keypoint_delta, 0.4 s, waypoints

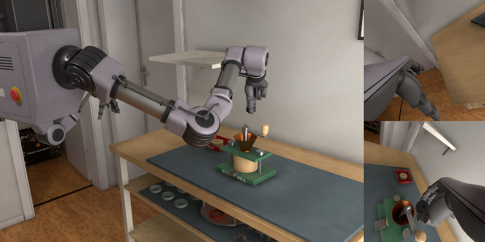R 232 365 1263, 0 100 0, 18 0 98, 27, tips 15 25 124, 22 68 125, 5 66 125, -12 43 55, -28 40 50. L -385 490 1716, 0 100 0, -57 0 -82, 96, tips 15 12 123, 26 -105 124, 5 -106 125, -16 -106 122, -40 -102 103. Base. Camera 641, -2 30 95, 100 5 0

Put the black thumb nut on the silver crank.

R483530511503499514493500486t501512497i500493498m500494498r500499500l500500500 L500500500 B500500500
